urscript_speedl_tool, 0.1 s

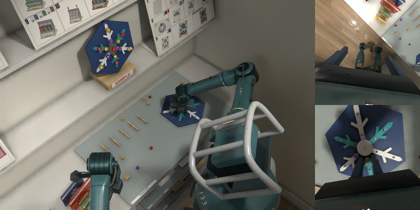R 117 1317 1044, 5 96 26, 97 1 -23, 24. L -155 966 423, 0 100 0, 27 0 96, 110. Base. Camera 1354, -1 77 64, 100 1 0

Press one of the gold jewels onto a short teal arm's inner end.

speedl(in_tool([0.000, 0.000, 0.000, 0.00, 0.00, 0.00]), a=5) # right
rq_move(186) # right
speedl(in_tool([0.000, 0.000, 0.000, 0.00, 0.00, 0.00]), a=5) # left
rq_move(0) # left
set_base([0.000, 0.000, 0.00])
